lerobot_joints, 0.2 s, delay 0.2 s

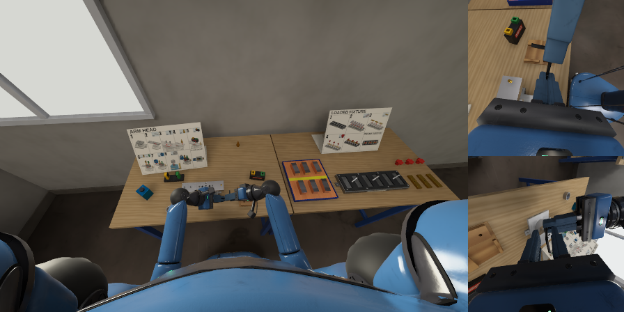R joints -10 -11 116 44 -84 7, 396 -5 169, 17 73 -67, -18 69 70, 24. L joints -5 -12 112 43 -83 92, 405 38 137, 20 -69 -69, -97 -3 -25, 4. Torso joints 831. Base. Camera 105 -5 888, 60 -4 -80, -7 -100 0
{"right_j1.pos": -10.0, "right_j2.pos": -11.1, "right_j3.pos": 116.1, "right_j4.pos": 43.6, "right_j5.pos": -83.8, "right_j6.pos": 7.2, "right_grip.pos": 26, "left_j1.pos": -4.7, "left_j2.pos": -11.7, "left_j3.pos": 112.0, "left_j4.pos": 42.8, "left_j5.pos": -82.9, "left_j6.pos": 91.7, "left_grip.pos": 5, "t1.pos": 830.8, "forward.pos": 0.0, "left.pos": 0.0, "turn_left.pos": 0.0}

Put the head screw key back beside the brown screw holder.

{"right_j1.pos": -4.1, "right_j2.pos": -11.1, "right_j3.pos": 122.8, "right_j4.pos": 44.2, "right_j5.pos": -92.0, "right_j6.pos": 7.2, "right_grip.pos": 26, "left_j1.pos": -4.7, "left_j2.pos": -11.6, "left_j3.pos": 111.9, "left_j4.pos": 42.8, "left_j5.pos": -82.9, "left_j6.pos": 91.7, "left_grip.pos": 1, "t1.pos": 830.8, "forward.pos": 0.0, "left.pos": 0.0, "turn_left.pos": 0.0}
